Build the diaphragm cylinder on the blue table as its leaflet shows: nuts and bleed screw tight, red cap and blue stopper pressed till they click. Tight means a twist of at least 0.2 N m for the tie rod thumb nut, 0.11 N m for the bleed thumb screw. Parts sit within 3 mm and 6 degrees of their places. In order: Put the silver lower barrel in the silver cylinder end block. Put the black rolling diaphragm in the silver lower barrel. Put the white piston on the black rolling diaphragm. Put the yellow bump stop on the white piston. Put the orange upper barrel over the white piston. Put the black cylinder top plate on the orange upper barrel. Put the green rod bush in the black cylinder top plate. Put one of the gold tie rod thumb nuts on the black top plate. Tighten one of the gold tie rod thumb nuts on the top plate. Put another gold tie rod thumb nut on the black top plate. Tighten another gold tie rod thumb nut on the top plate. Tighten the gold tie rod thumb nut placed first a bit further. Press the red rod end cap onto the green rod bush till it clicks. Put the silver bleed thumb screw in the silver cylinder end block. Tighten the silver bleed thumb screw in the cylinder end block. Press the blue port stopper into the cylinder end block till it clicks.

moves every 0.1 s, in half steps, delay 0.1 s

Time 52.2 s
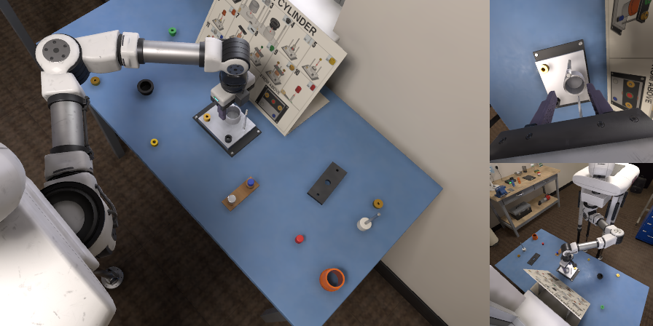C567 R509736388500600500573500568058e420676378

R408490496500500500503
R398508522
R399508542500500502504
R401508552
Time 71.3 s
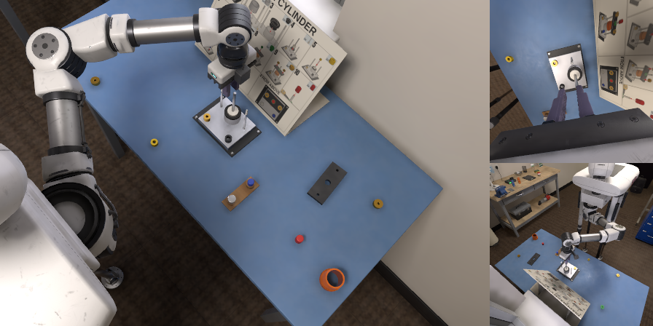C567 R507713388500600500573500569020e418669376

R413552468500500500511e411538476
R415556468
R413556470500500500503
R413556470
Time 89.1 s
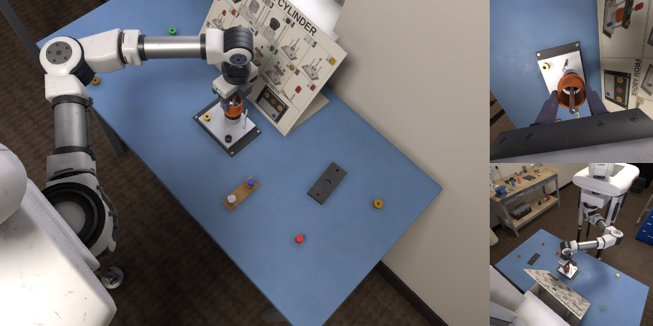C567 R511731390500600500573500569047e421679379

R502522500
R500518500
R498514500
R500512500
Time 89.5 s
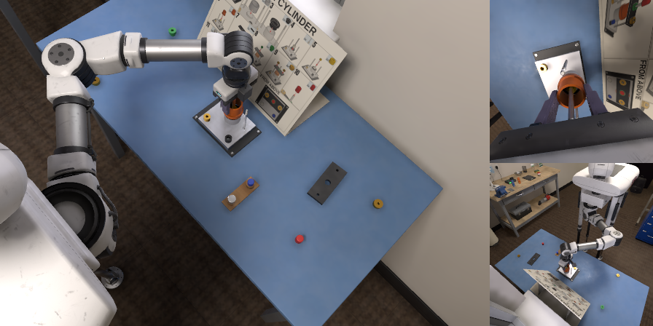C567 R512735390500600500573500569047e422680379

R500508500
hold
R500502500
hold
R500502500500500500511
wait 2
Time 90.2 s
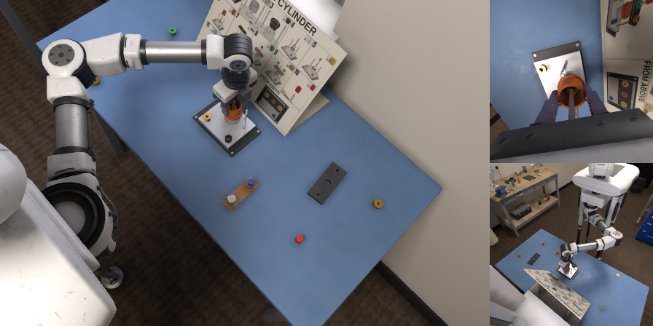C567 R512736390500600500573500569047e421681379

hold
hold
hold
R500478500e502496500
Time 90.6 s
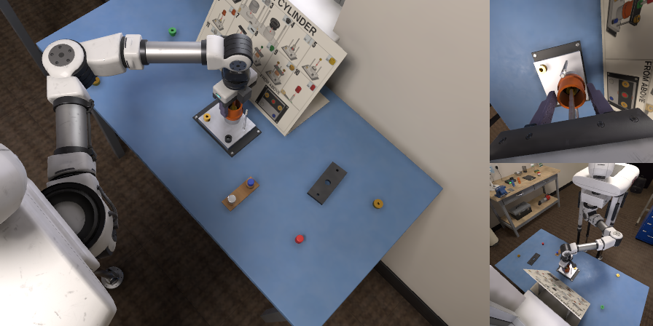C567 R512736390500600500573500569058e421681379

R502452500500502500500
R512424492500508500500
R524416481502516500503
R551446463502532500500
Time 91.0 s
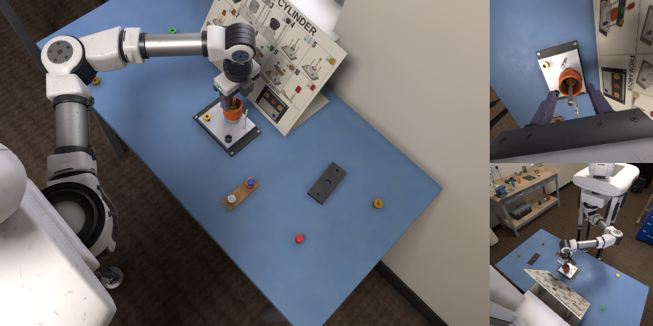C567 R513725389500600500575500566058e423678379

R577490446500548500504
R593520436500556502500
R595530436500558500500
R593530436500558500500
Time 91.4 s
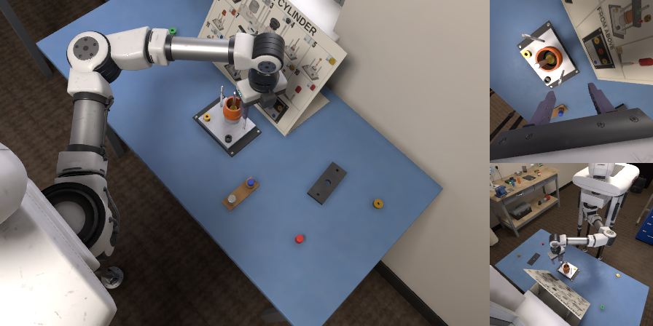C567 R529723378500600500593500538062e436675380

R591532436500558500503
R593532436500556500500
R590532434500556498500
R591530436500556498500
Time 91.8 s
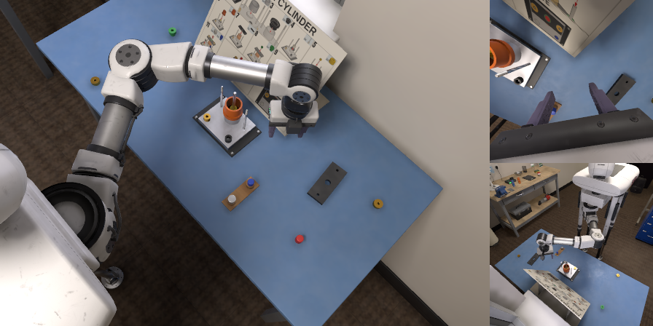C567 R548730365499600500600501497065e456678379

R591530436500558498503
R593532436500558500500
R591534436500556500500
R583546442500550498500
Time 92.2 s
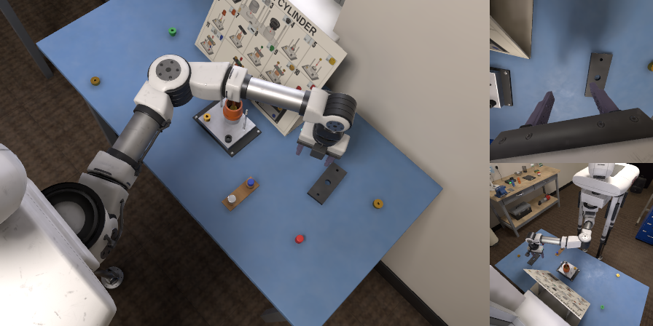C567 R567736351499600500590501457068e476682373

R567558452500542498500
R541558471502526498500
R518546490
R504528500500502498500
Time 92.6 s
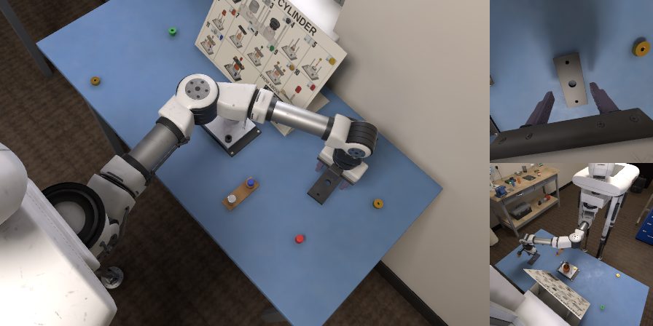C567 R578747343500600500577501436068e490687365

R500514500
R500506500
hold
hold
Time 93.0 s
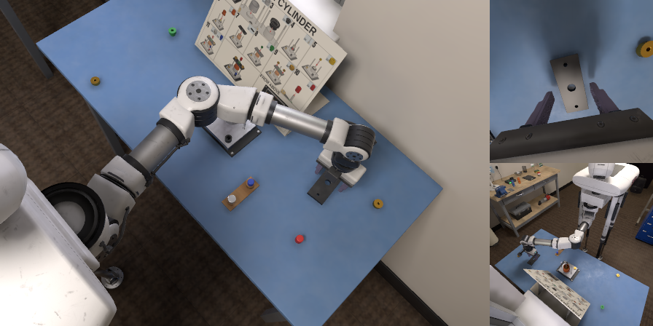C567 R579750343500600500576500435068e490689365

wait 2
R500512500500500500496
R500524498
R500530498e504524498
R500526500
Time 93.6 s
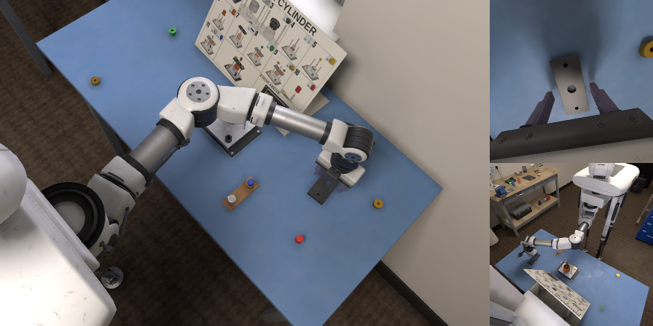C567 R579752343500600500576500435068e490690365

R500516500
hold
hold
R500500500500500500479
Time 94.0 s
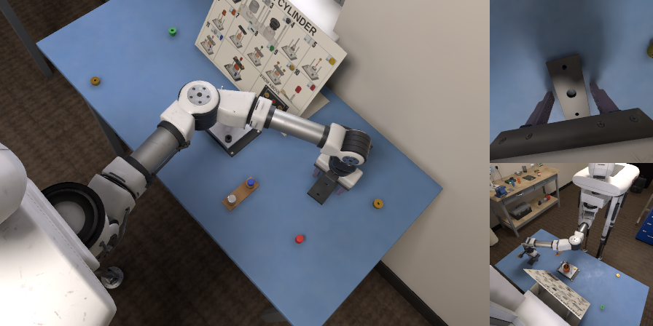C567 R579756343500600500576500435064e490693365

hold
hold
hold
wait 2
R500476500
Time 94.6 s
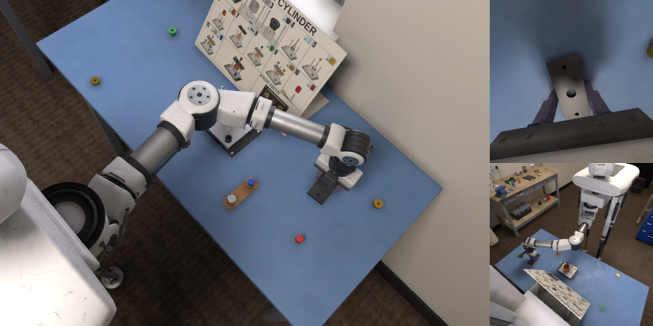C567 R579756343500600500576500435052e490693365

R498448502500498500500
R490418506500494500500
R478404515500488500500
R457412531500472500500
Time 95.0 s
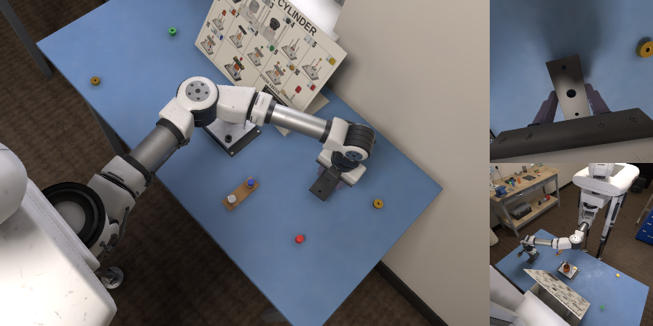C567 R578747343500600500578500437052e490689366

R433430548500458502500
R417448560500450502500
R411456562500446500500
R411462562498444500500
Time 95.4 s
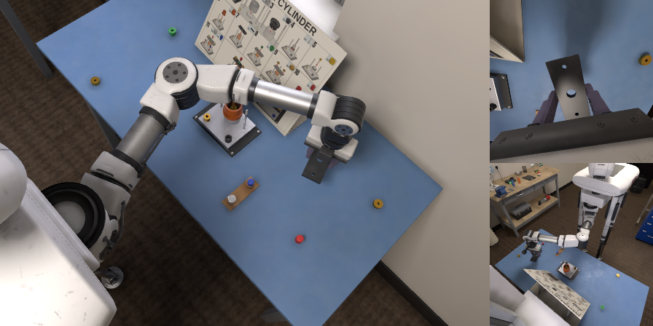C567 R566732352500600501591500459052e478681372

R411460562498444502500
R411460564500444502500
R411460562500444500500
R411460562500444500500
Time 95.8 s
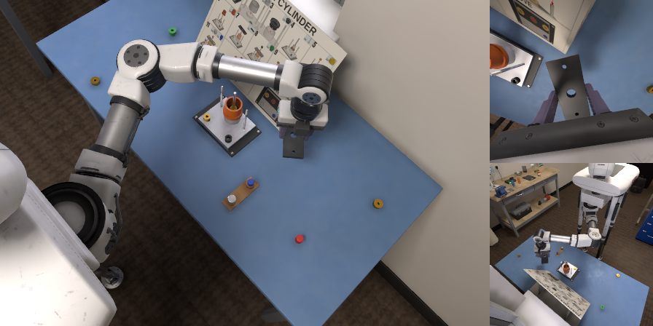C567 R548724365500600500600500498052e458676378

R411460562500446502500
R411460564500446502500
R411462562500446500500
R411462562500446500500
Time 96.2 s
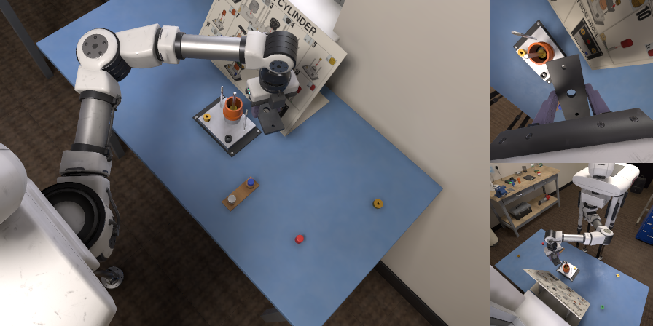C567 R529715378500600500593500537052e440671379

R417466558500448500500
R443490539500464500500
R472514521500482500500
R490520508500494500500
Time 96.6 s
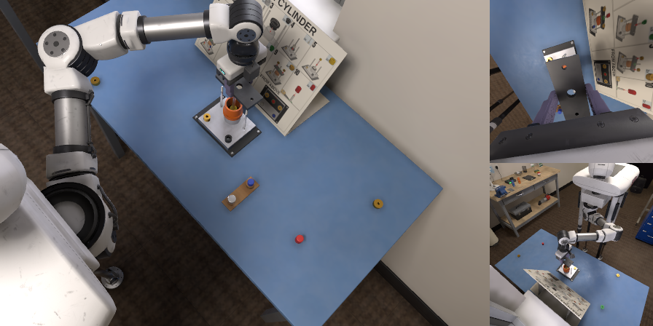C567 R513710389500600500575499566052e425668378

R496512504
R498504500500498500500
R500502500
hold
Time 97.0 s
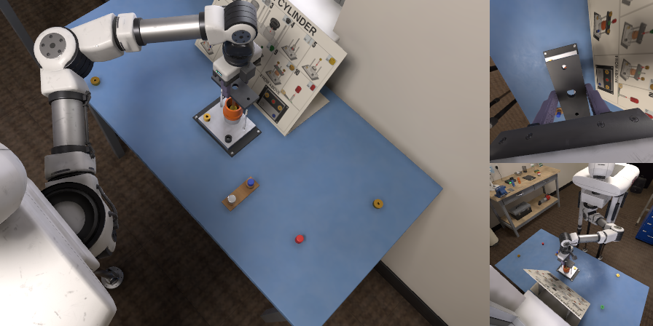C567 R512713390500600500573500569052e423670378

hold
hold
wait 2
R500516500
R500534498
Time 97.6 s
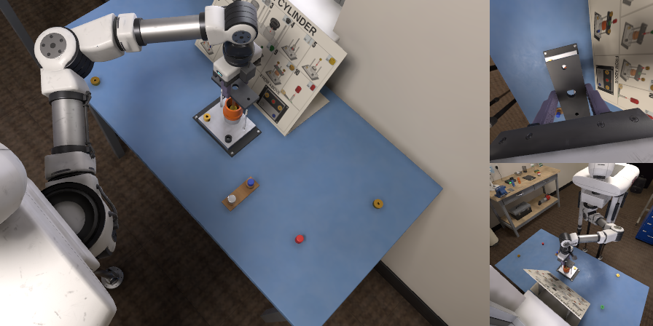C567 R512713390500600500573500569052e423670378

R500546500498500500500
R500544500
R498536500
R500522500
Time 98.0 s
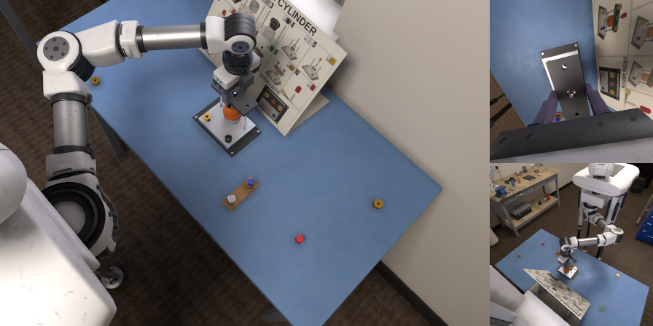C567 R512722390500600499573500569052e422674378

R500516500
R500514500
hold
hold
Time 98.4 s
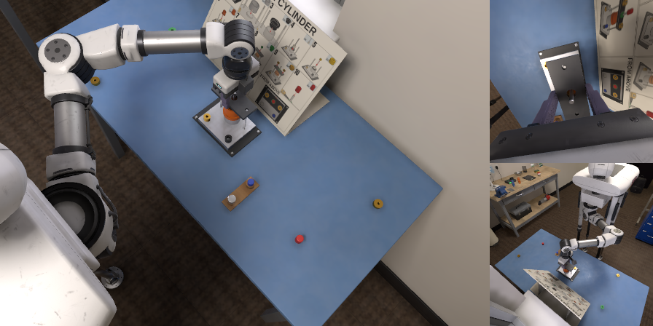C567 R512726390500600500573500569052e422676379

R500498500
hold
R500500500
R500506500
R500512500e502512502
R500514500e502514502
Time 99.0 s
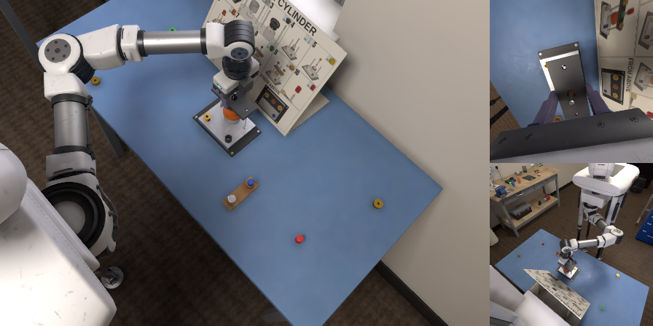C567 R512726390500600500573500569052e422676379

R500512500
R500508500
R502504500
hold
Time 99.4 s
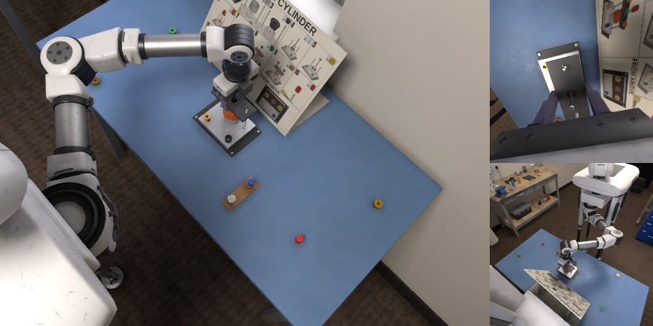C567 R512729390500600500573500569052e422678379

R500500500
hold
R496500500
hold
R500500498
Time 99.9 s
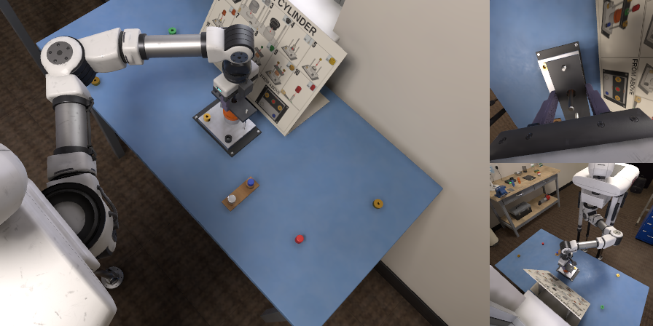C567 R512729390500600500573500569052e422679379

hold
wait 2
R502500500
R502506500
R500510500
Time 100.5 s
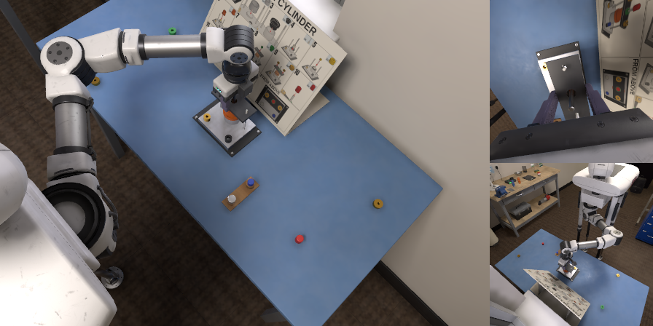C567 R512730390500600500573500569052e422679379

R498508500
hold
hold
R500502500500500502510
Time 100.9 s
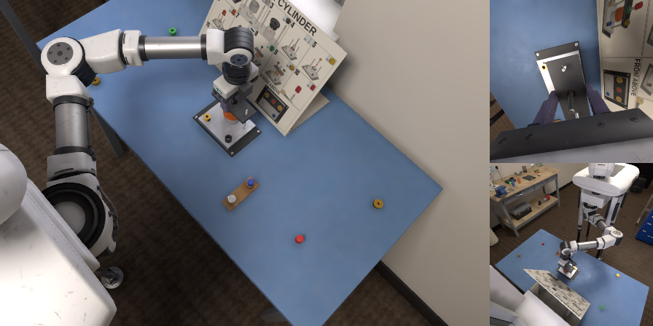C567 R512731390500600500573500569052e422679379

hold
hold
hold
hold
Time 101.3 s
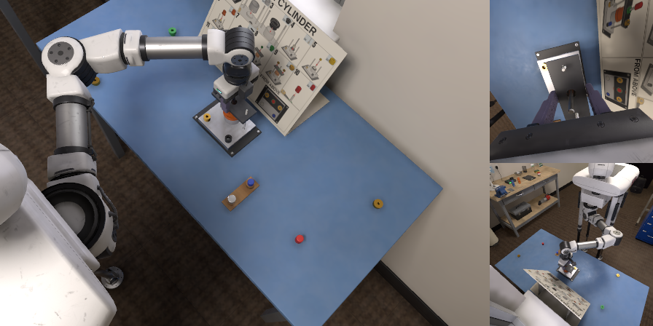C567 R512731390499600500573500569060e422679379

R500500500
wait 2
R498480504
R492462512500502500497
R475462541502506500500
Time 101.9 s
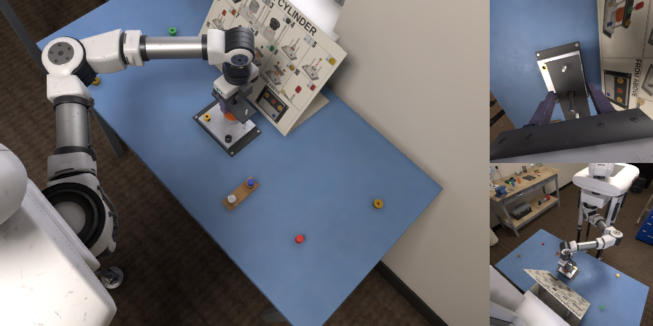C567 R512730390499600500573501569062e422679379

R456480569502510502500
R446500589502510502500
R442516593504512502495
R442522593504512504500
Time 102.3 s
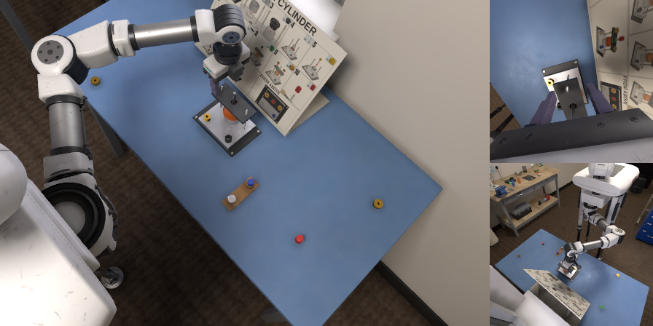C567 R504725402499600501577500564059e418677378

R442522593504512504500
R442524593504512502500
R442524595504512502495
R442524595504512504500
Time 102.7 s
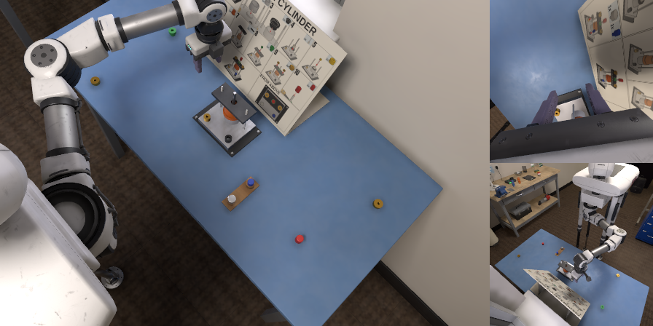C567 R492730421497600503582500557054e414679377

R442522593506512504500
R442522593506512502500
R442522593506512502496
R444524593504512502500
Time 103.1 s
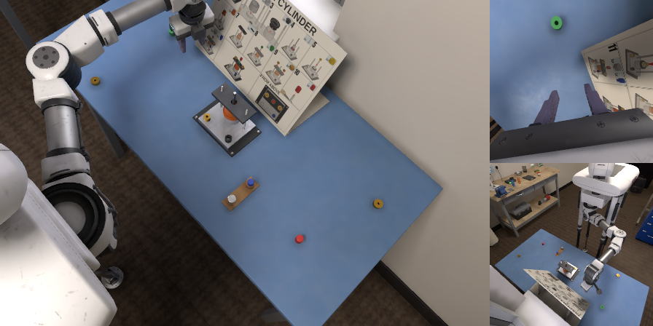C567 R480734441496600506587501550049e414681377

R444524593504512502500
R446530591506510502500
R452534583506510502500
R469536555
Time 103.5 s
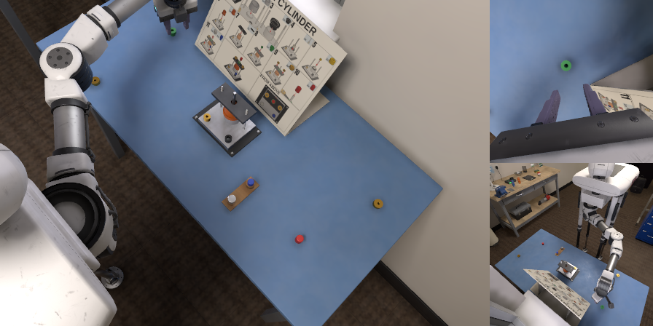C567 R468740460495599509590500543045e420684379

R489536524502504500497
R498524506
R500514502
hold
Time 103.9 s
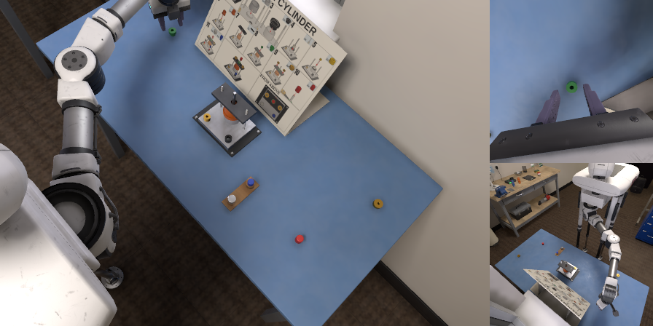C567 R463746467495599510592500539042e425688380

R502504500
hold
hold
hold
